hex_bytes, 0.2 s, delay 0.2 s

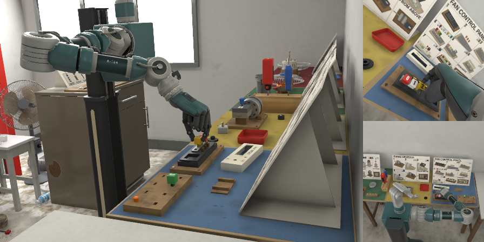R 30 319 1066, 2 100 0, 94 -2 -35, 6, tips 16 33 125, 15 63 125, 7 45 63, -10 43 56, -22 41 51. Camera 383, -1 24 97, 100 6 0

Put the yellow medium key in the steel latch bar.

807805812800800800FFF800800800800800800800800800800800800800800800
